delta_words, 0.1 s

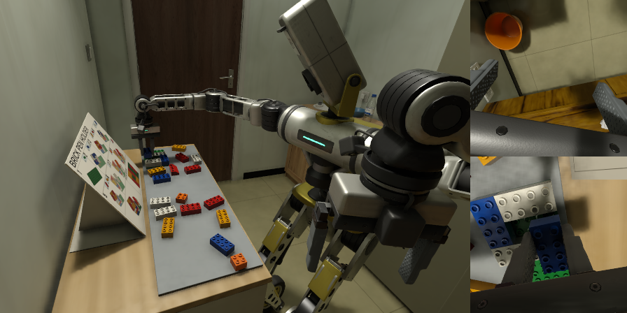R -346 470 969, 0 100 0, -92 0 -39, 30. L 177 256 228, 0 100 0, 100 0 -10, 110. Base. Camera 1331, 3 43 90, 100 -6 0

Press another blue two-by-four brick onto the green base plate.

R down 3 close 29 L right 0
